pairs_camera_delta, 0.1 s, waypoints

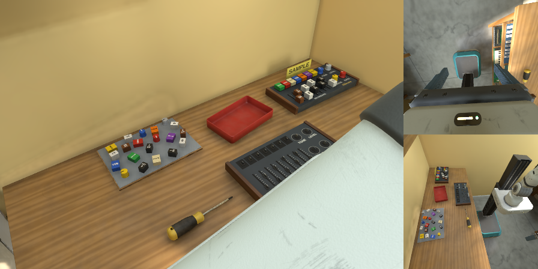R -62 318 295, 6 75 66, -49 -56 67, 110. Base. Camera 1541, -6 -75 -66

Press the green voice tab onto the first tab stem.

position x=+0 y=-1 z=+1 | base forward=+9 left=+0 turn_left=-7.2
